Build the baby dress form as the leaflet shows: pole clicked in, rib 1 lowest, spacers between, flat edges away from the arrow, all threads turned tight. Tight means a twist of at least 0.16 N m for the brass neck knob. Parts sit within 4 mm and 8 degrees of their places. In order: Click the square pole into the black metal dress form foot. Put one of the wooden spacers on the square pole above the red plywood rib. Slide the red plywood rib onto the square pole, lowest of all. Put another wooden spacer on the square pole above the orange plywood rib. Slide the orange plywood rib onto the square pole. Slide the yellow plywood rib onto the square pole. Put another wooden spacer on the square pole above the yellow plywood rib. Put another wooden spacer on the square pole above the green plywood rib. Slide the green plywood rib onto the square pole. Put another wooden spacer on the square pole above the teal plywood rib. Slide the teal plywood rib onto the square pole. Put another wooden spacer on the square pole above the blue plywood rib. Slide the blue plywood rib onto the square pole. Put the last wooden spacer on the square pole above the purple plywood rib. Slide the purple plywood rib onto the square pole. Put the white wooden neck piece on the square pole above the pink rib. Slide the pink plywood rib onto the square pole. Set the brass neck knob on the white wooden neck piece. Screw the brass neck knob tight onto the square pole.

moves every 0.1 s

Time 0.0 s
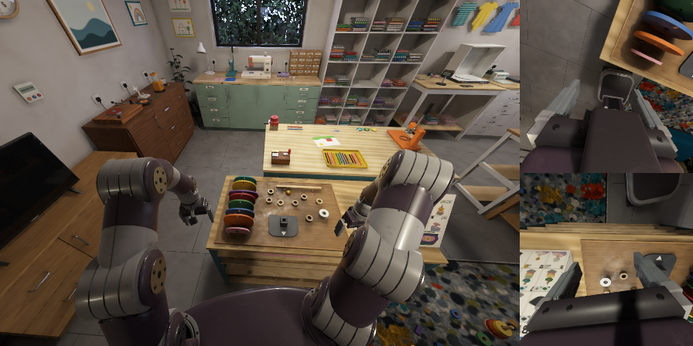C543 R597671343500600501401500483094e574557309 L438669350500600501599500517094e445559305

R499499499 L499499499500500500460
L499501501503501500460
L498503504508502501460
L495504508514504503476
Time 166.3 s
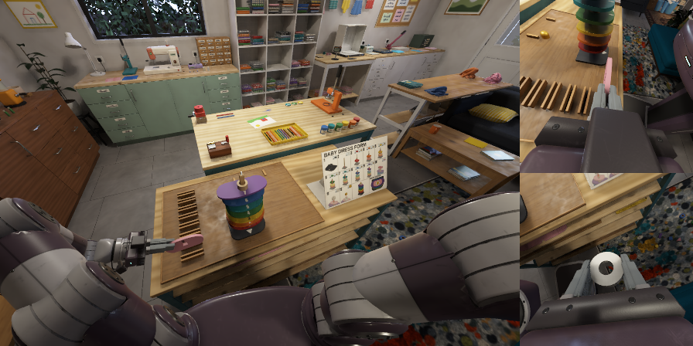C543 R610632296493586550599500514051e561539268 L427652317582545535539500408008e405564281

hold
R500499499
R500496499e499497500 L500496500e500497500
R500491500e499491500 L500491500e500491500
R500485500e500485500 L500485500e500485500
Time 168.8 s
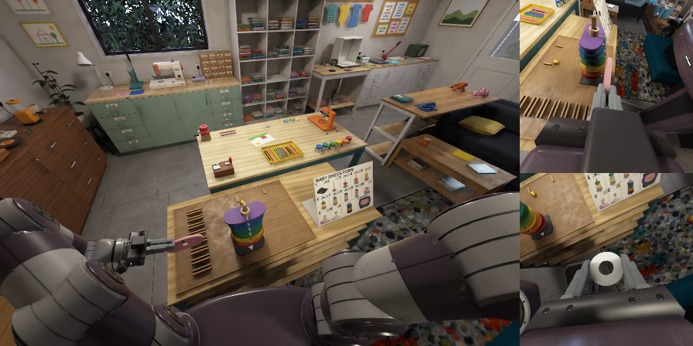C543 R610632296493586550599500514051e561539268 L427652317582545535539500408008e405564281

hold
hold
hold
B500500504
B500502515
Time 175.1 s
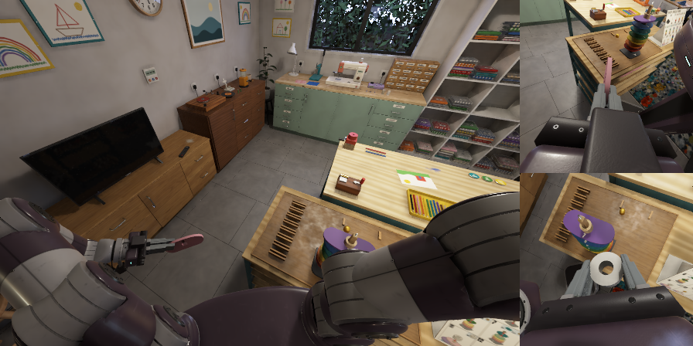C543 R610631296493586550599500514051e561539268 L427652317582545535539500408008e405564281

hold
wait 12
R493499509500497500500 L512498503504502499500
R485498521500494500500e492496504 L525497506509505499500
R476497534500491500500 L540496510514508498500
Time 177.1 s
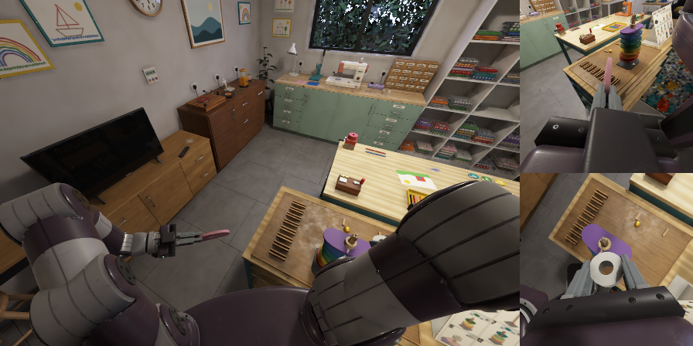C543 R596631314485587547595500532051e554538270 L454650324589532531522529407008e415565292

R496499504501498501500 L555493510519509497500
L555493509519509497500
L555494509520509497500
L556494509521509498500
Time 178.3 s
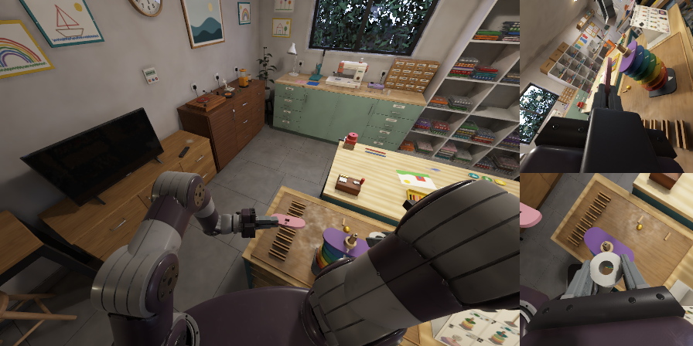C543 R595631315483587547594500533051e554538270 L523643337599506511499591459008e462574311

L553495505521506498500
L553495505521505498500
L552495505521504498500
L543495503518503498500
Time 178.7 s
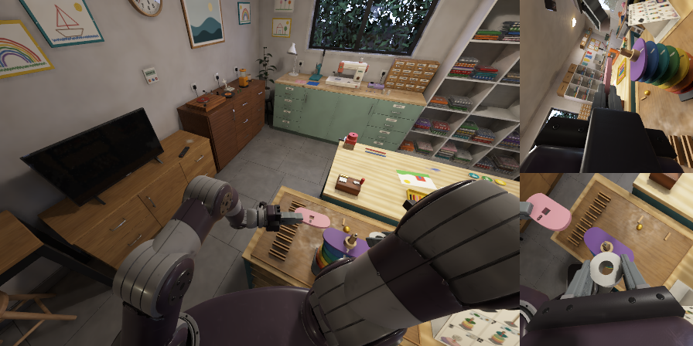C543 R595631315483587547594500533051e554538270 L545641340600502504499599488008e476578311

L531496501513502498500
L516497500507501499500
hold
hold
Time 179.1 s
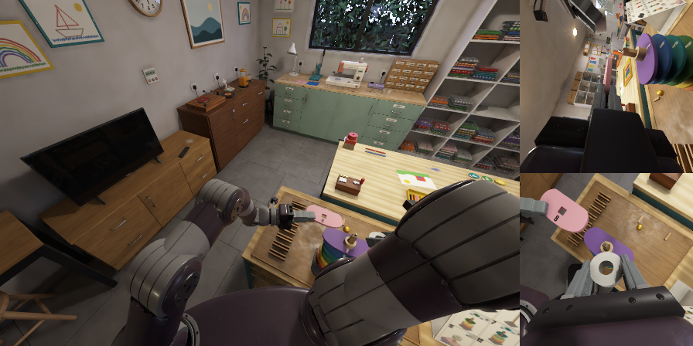C543 R595631315483587547594500533051e553538270 L554640341600500502500600500008e481580310

hold
hold
hold
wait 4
R498498498 L498499499
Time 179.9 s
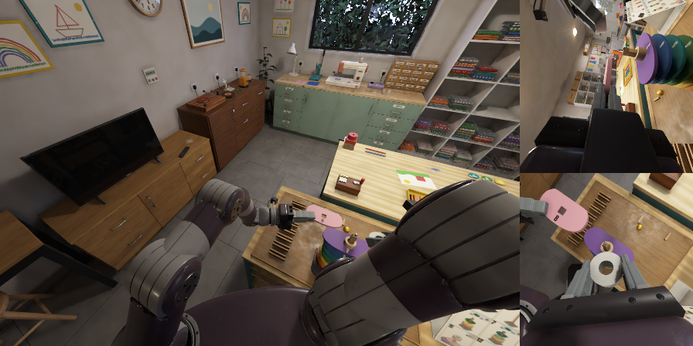C543 R595631315483587547594500533051e554538270 L554640341600500502500600500008e481580310

L497499499
hold
hold
hold
L508500495
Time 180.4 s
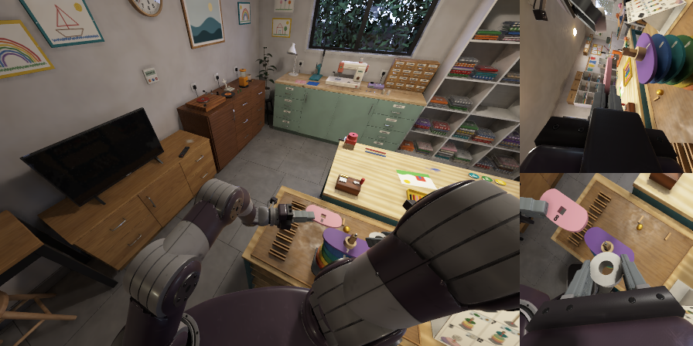C543 R595630315483587547594500533051e553538270 L553640341600500502500600500008e481580310

L518500489
L530500483
L539500478
L544500475
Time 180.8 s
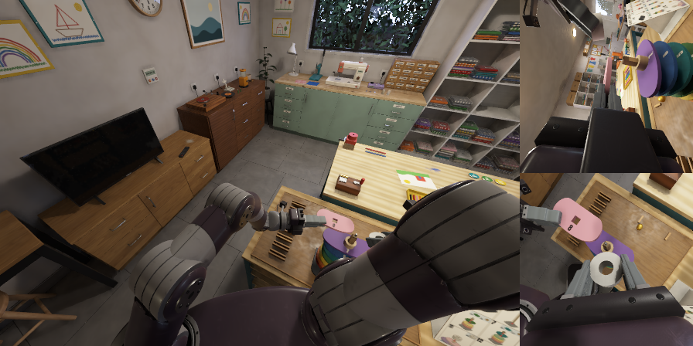C543 R595630315483587547594500533051e553538270 L563641337600500502500600500008e489581306

L543500475
R498499499 L533500480
L522500487
L511499493
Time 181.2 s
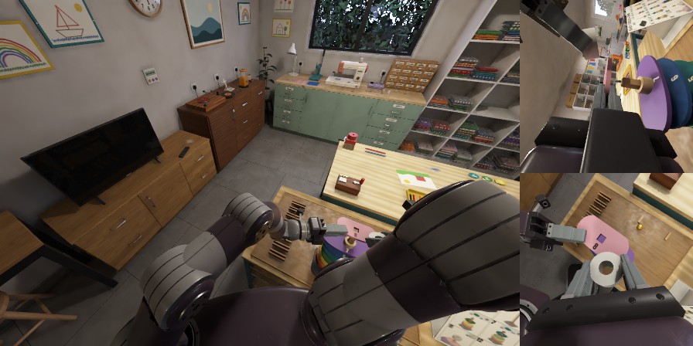C543 R594630315483587547594500533051e553538270 L580641328600500502500600500008e498582301

L503499497
hold
hold
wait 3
L499503499
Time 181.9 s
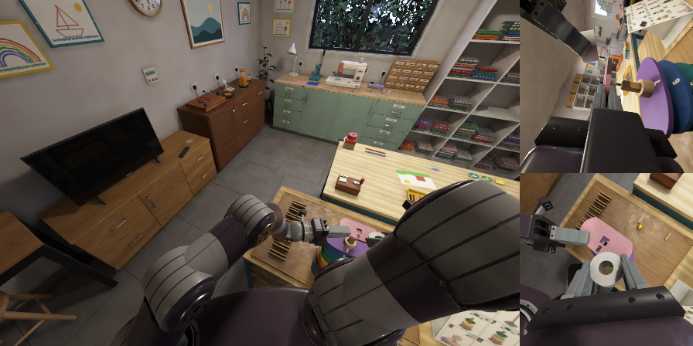C543 R594630315483587547594500533051e553538270 L581641327600500502500600500008e498582300

R499499500501500500500 L499507499500499500500
R497501505503500501500 L499512500
R495504510507500502500 L499514500
R492508518512500504500e517503505 L499515500500499499500
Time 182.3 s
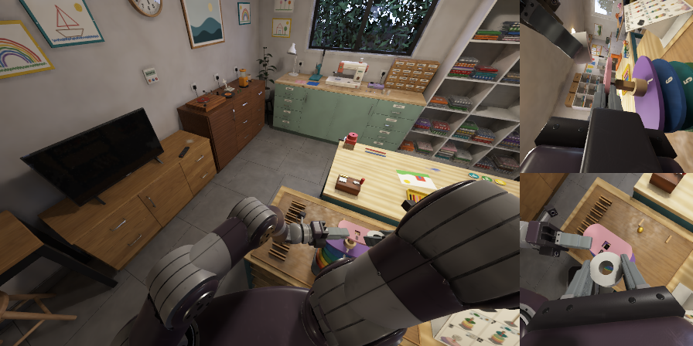C543 R594631317482584551594500533051e554538270 L581646328600500503500600500008e500586301

R491510523516500505500e525504508 L498515499
R491511525517500505500e528507509 L499516499
R492511523516501505500e528511509 L499517499
R493515516512501503500e527513509 L499515499
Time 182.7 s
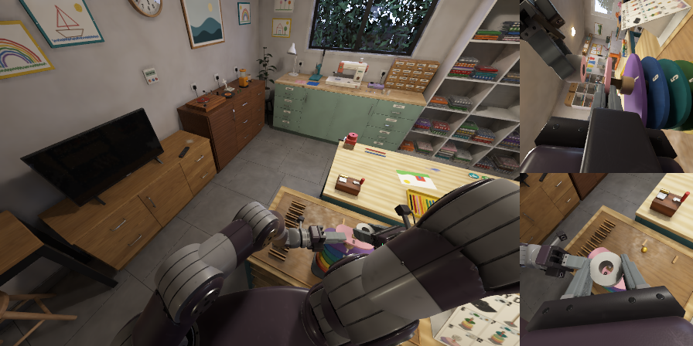C543 R590637327476570567594501534051e565541274 L581653328600500504500600500008e501592302

R495518509508501502500 L498511499
R497516503 L498506499
R499512500
R499506499
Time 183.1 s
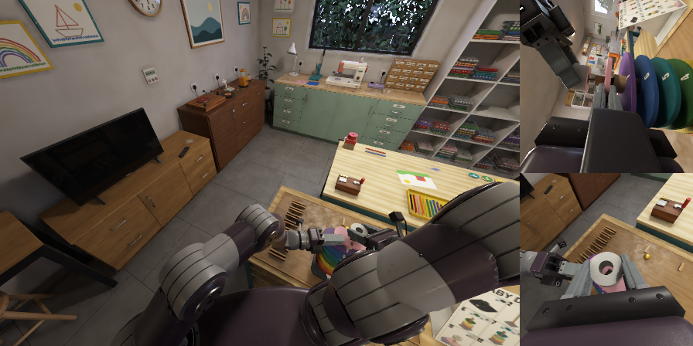C543 R589643330475564572594500533051e573545277 L581656327600500504500600500008e501595303

hold
hold
hold
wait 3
R500500499 L499500499
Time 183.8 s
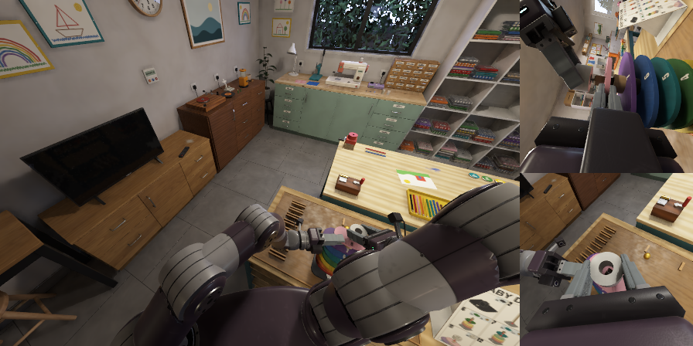C543 R589644330475564572594500533051e573546277 L581656327600500504500600500008e502595303

R500502499 L499502499
R500506499 L499503500
R500510499 L499503500
R500510499
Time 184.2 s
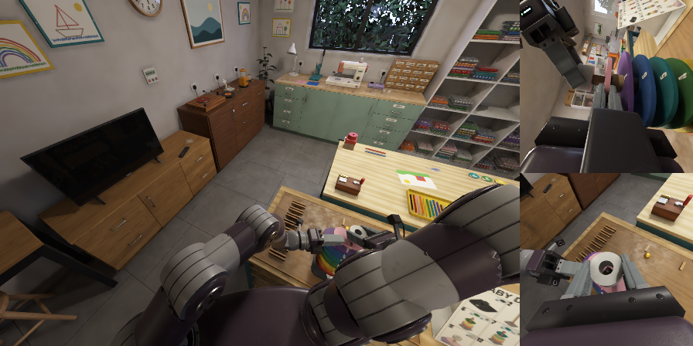C543 R590647330475564572594500533051e576547278 L581658328600500504500600500008e502596303

R499507499 L499500499
R499503499
hold
hold
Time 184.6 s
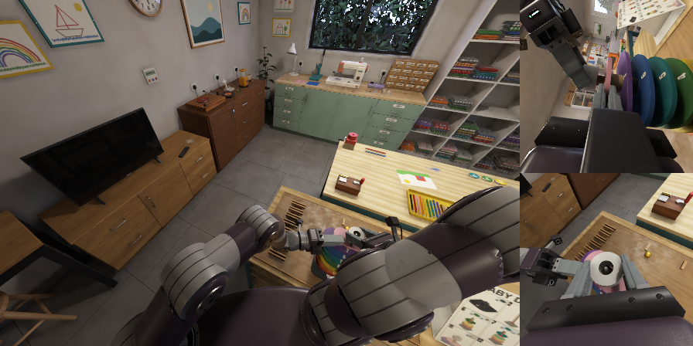C543 R590649330475564572595500533051e577549278 L581658327600500504500600500008e502597303

R499499499
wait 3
R499504499 L499499499500500500512
R499508499 L498499499
R499509499 L491499499
R499508499 L481499499500499500500
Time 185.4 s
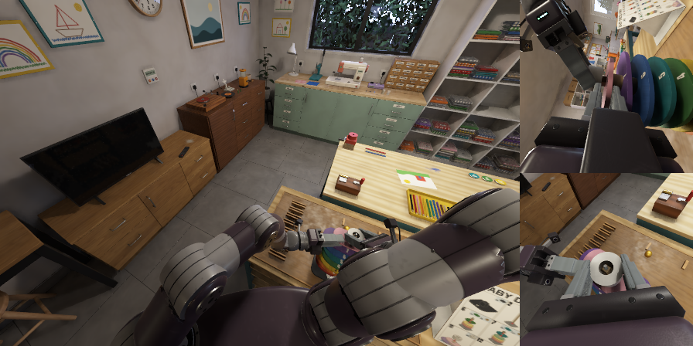C543 R590652330475564572594500533051e580551279 L580658327600500504500600500020e501596304

L467499497500497500500
R499500499500500499520 L455499495500495500500
L449498495501493500500
R499498498 L450498494500493499500
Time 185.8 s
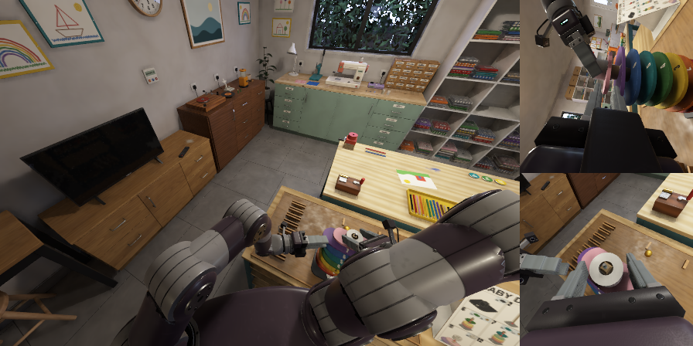C543 R590653330475564572594500533071e581551279 L563658326599501511499600500020e494592305

R501493492 L459499495500494499500
R505487485 L470499496500495499540
R512481479500503501500 L484499498500497499540
R520480477501507502491 L494499498500499500540
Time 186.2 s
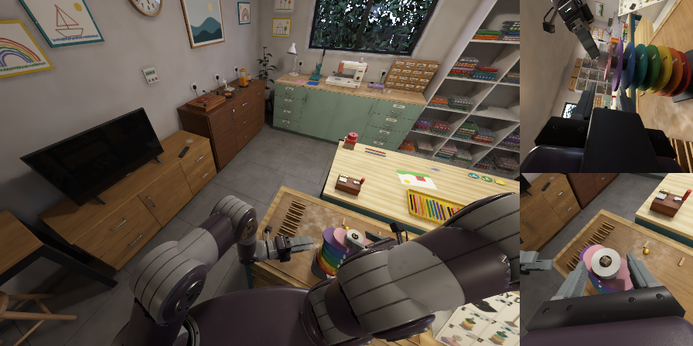C543 R593648325476564573595500531071e579549275 L550658324598500519500600500056e488590306

R534487484501514503500 L499500499500501500514
R547496493502521504500 L499499499
R554504503502525503500
R556508510502527502500
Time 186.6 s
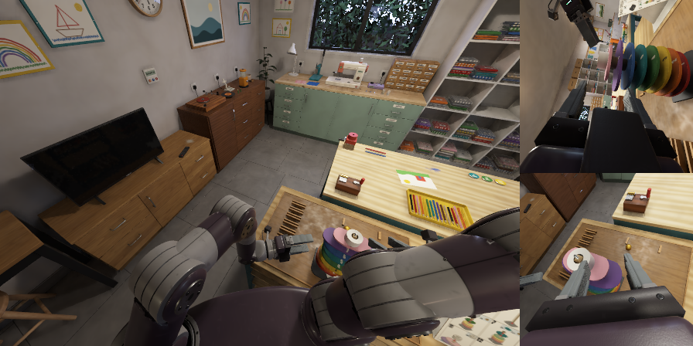C543 R610646322493561579600505506062e582550272 L550658324598500518500600500070e487590306

R555511517501527502500
R551514523501527502500
R544517530501528502500
R537520535501528504500
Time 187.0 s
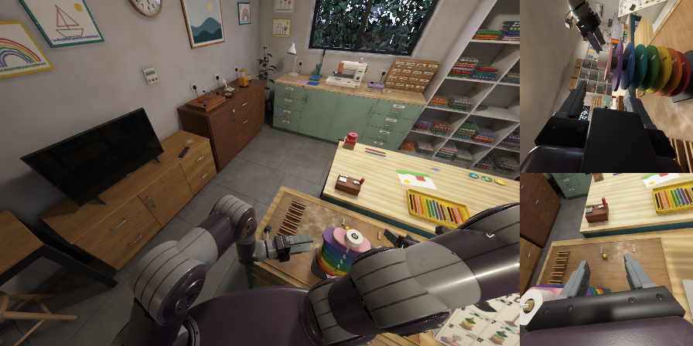C543 R632652332520560577595509469062e589556279 L550658324598500518500600500070e487590306

R527521538500527505500
R518524538499527507500
R509528536498526508500
R504531535496525509500
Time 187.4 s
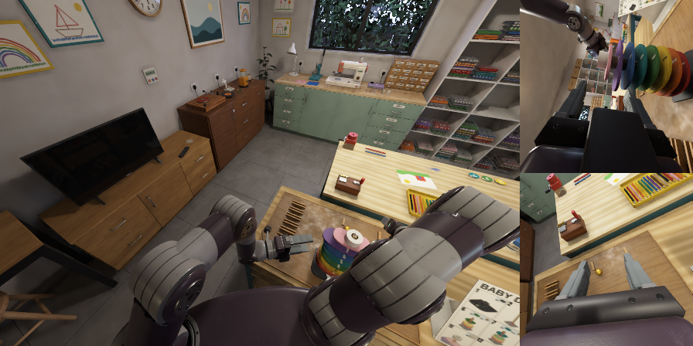C543 R640663348540564565575517437062e589564293 L550658324598500518500600500070e487590306

R502535533493523512500
R501537532489519515500
R498538532487514517500
R493536531485509519500
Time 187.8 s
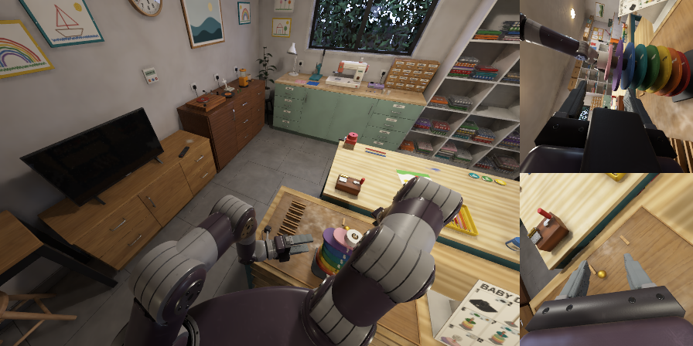C543 R641678362540581543551519416062e589575309 L550658324598500518500600500070e487590306

R487533527484505520500
R482531523483503519500
R479535516482505512500
R480540508482507503500
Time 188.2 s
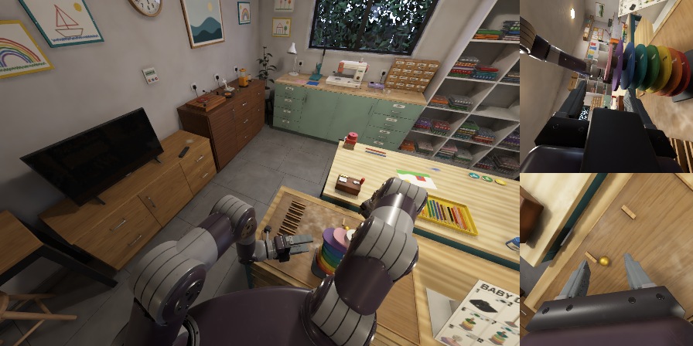C543 R635693372521596518541508409062e591589323 L550658324598500518500600500070e487590306

R483544505489508494500
R485545507498506487500
R485537509505503488500
R485526509507500492500
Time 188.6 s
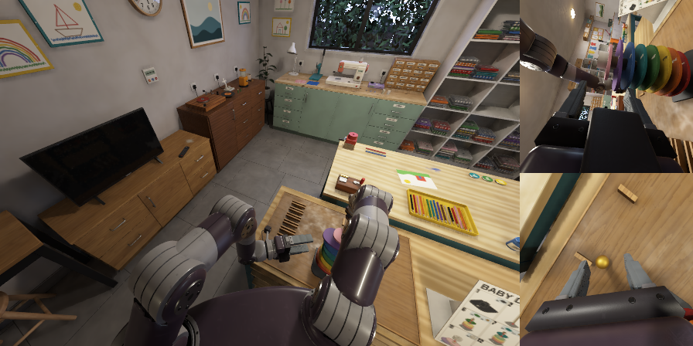C543 R629711375533594508533497406062e585606330 L550658324598500518500600500070e487590305

R490512505
R495503501
hold
R499499499501500500500
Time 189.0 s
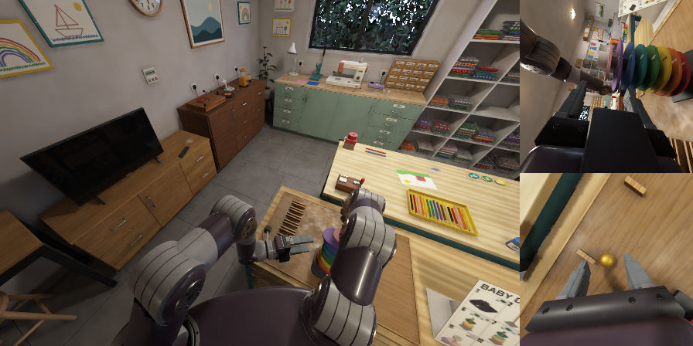C543 R626715377535593512533499406062e583609331 L550658324598500518500600500070e487590306

R499499499
hold
hold
R500507500
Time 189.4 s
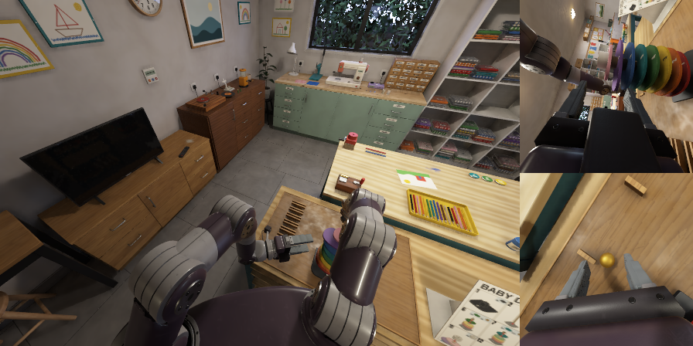C543 R626715377536593513533500406062e583609330 L550658324598500518500600500070e487590306

R501517501
R502524501
R501524500
R500520499
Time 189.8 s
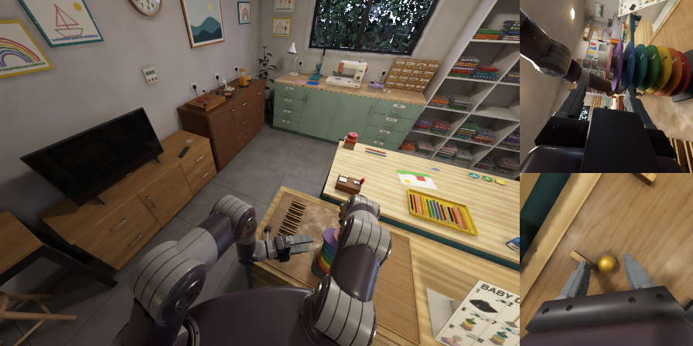C543 R627725377535593512533500406062e583618331 L550658324598500518500600500070e487590305

R499513500
hold
R500501499
hold
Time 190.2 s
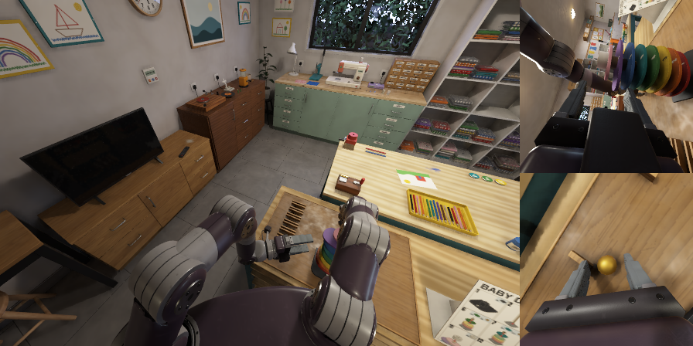C543 R627727377535593512533500406062e583620331 L550658324598500518500600500070e487590306

hold
R499498499
hold
R499497499
R499493499500501500500
R499490499500503500500
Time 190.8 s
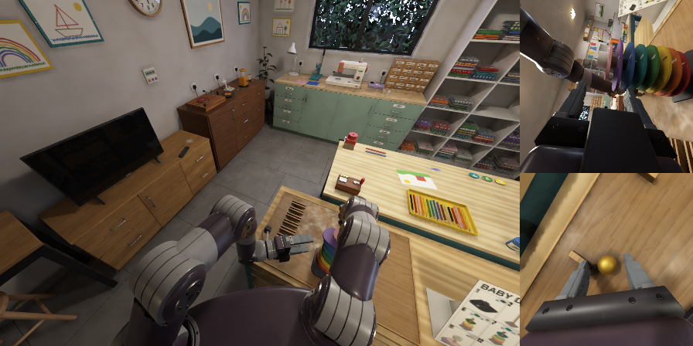C543 R627726377535593512533500406062e583619331 L550658324598500518500600500070e487590305

R500490499500507500500
R500492498500512500488
R500495498500516500500
R500497498500518500500
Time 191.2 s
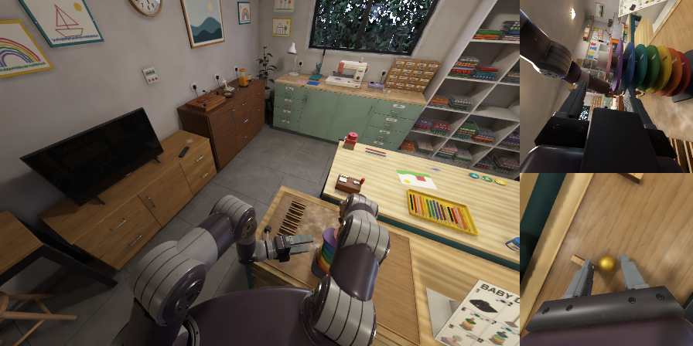C543 R627723377537593507518500402050e582618332 L550658324598500518500600500070e487590306

R500498499500519500500
R500497499500519499500
R500498498500519499500
R500498498500519500500
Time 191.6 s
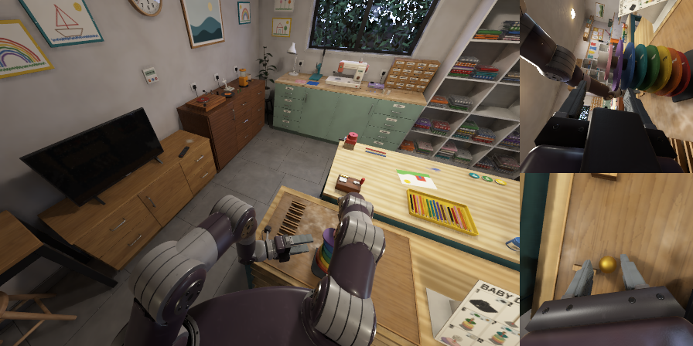C543 R628722377537593497490500400050e581622334 L550658324598500518500600500070e487590305

R500498499500518500500
R500497499500517500500
R499498498500514500500
R499498498500509500500
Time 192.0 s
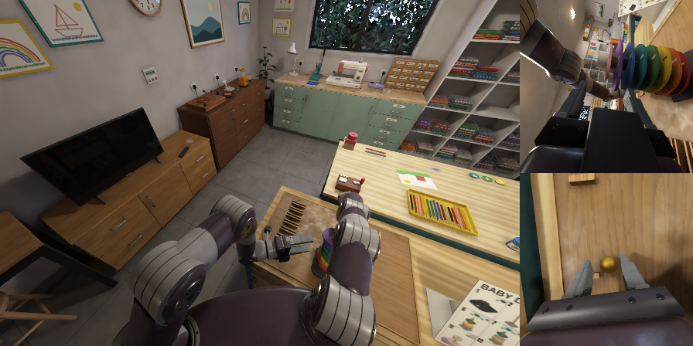C543 R628722377535593488467500406050e581627335 L550658324598500518500600500070e487590305

R499498499500504499500
hold
R499499499500500500500
hold
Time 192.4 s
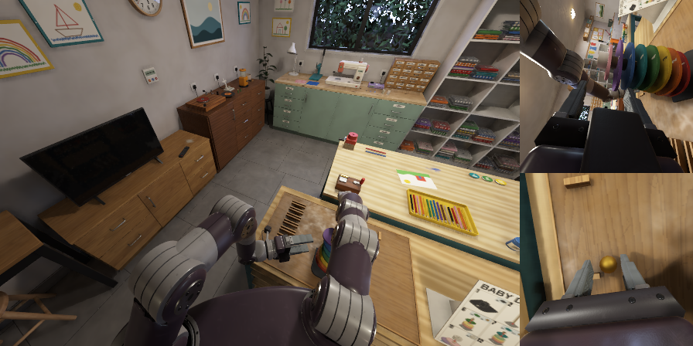C543 R628722377535593486463500407050e581628335 L550658324598500518500600500070e487590305

hold
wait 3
R500499499
R500501499
R500503498
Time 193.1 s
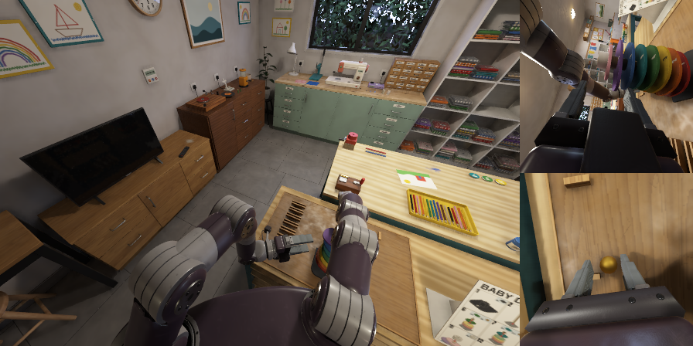C543 R628723377535593486463500407050e581629335 L550658324598500518500600500070e487590305

R499504498e501503502 Le500500501
R499503499
R499503498
R500503498
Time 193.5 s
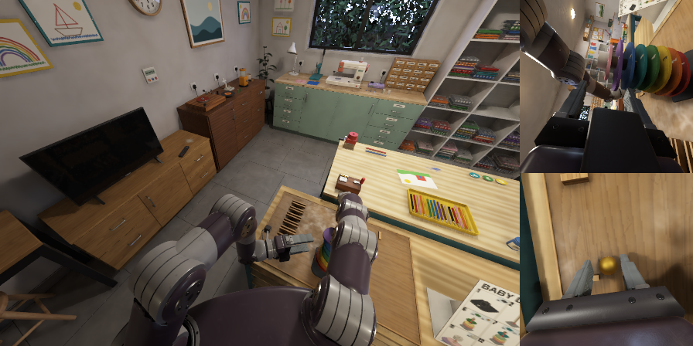C543 R628724377535593486463500407050e581629335 L550657324598500518500600500070e487589306

R500504498
R499504499
R499504499
R499503498
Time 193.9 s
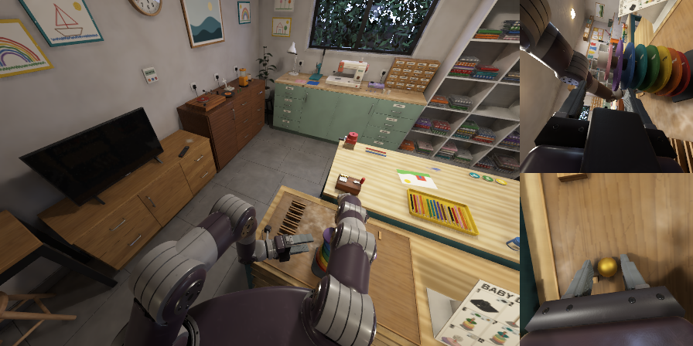C543 R628726376534593486463500407050e581632335 L550657324598500518500600500070e487589306

R500501498
hold
hold
R499498499500500499460
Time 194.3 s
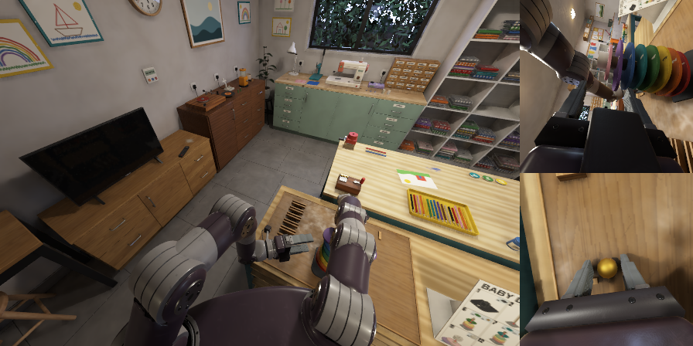C543 R628727376535593486463500407050e581633335 L550657324598500518500600500070e487589306

R499498499500500499460
R499499499500500500464
hold
hold
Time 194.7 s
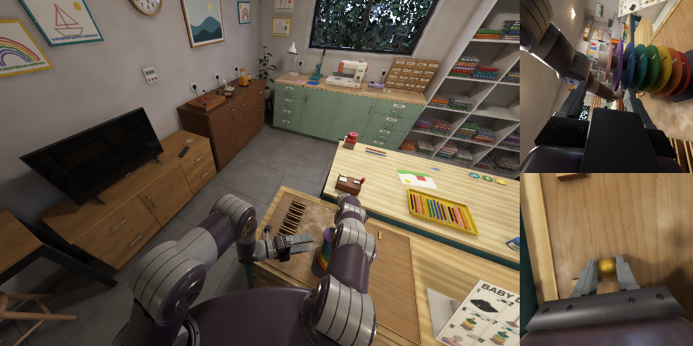C543 R628727376535593486463500407035e581633335 L550657324598500518500600500070e487589306

hold
R499498499
R499491499
R498480499
R497464498
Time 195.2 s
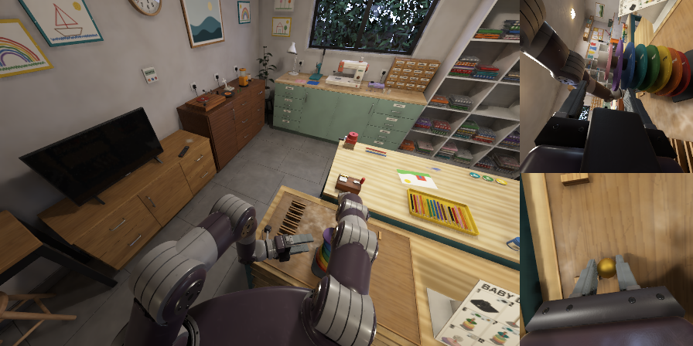C544 R628722376535593486463500407035e581629335 L550657324598500518500600500070e487589305

R495452497500499500500
R490446494500497501500
R484448489500495502500
R479451486500494502500
